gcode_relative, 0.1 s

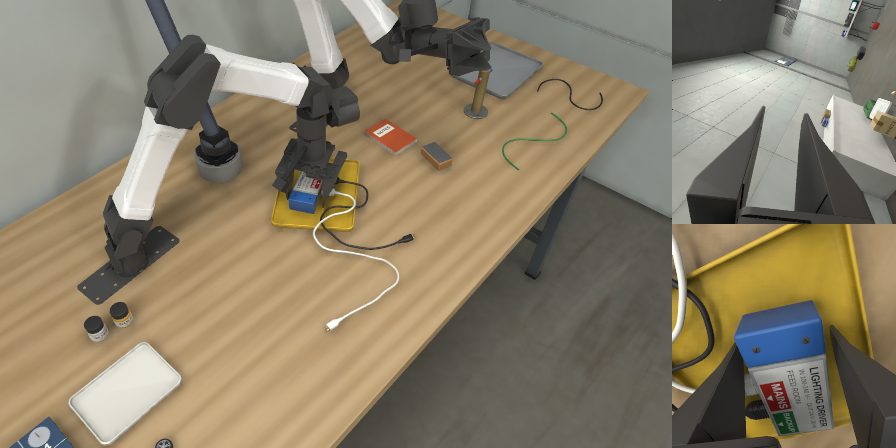R 226 32 17, -2 -1 -100, -93 -37 2, 75. L 443 293 305, 95 -15 29, 28 -11 -96, 32. Camera 793 -588 865, -41 53 -74, 79 62 0

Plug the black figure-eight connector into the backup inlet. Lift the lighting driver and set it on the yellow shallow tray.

T1 G91 G1 X3.2 Y-3.2 Z4.3 A-0.4 B0.2 C0.0 S74.8
